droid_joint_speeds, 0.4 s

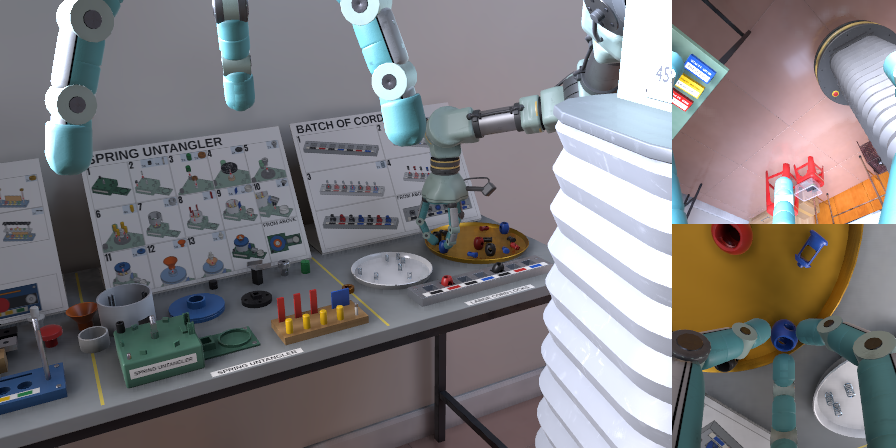R joints -37 49 37 82 88 -94 -39, 145 -665 34, 0 0 -100, 81 59 0, 23, tips 0 -20 146, 16 9 146, -17 10 146. L joints 123 37 -109 80 -105 118 -90, 538 260 497, 0 0 -100, 0 -100 0, 142, tips 0 82 147, 71 -41 147, -71 -41 147. Torso joints 470. Base. Camera 536 581 553, -12 -93 -34, -99 15 -5

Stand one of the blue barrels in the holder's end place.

[0.00, 0.00, -0.01, -0.01, 0.00, 0.01, -0.01, 0.84, 0.000, 0.004, 0.002, -0.002, -0.001, 0.003, 0.003, -0.003, 0.004, 0.00, 0.00, 0.00, 0.00, 0.00, 0.00, 0.00, 0.00, 0.000, 0.000, 0.000, 0.000, 0.000, 0.000, 0.000, 0.000, 0.000, 0.000, 0.000, 0.000, 0.000]
